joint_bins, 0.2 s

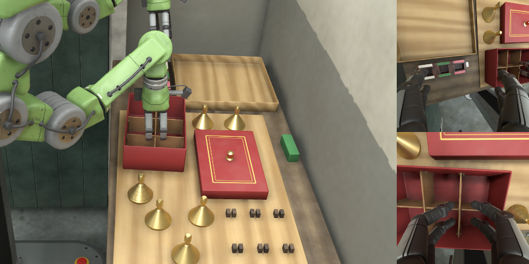R joints -46 -28 73 63 129 133 -94, 352 71 866, 6 1 -100, 2 -100 -1, 30, tips 19 -23 146, 18 23 147, -18 23 147, -18 -23 146. L joints 46 -30 93 51 125 165 152, 378 397 958, 14 -29 -95, -12 -96 27, 126, tips 18 74 147, 18 -74 147, -18 -74 147, -18 74 147. Torso joints 714. Base. Camera 262 -1077 1762, 14 78 -61, 99 -9 11

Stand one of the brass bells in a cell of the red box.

130 86 143 167 123 119 110 60 128 128 128 128 128 128 128 128 128 128 128 128 128 128 128 128 128 128 128 255 128 128 128 128 128 128 128 128 128 128 128 128 128 128 128 128
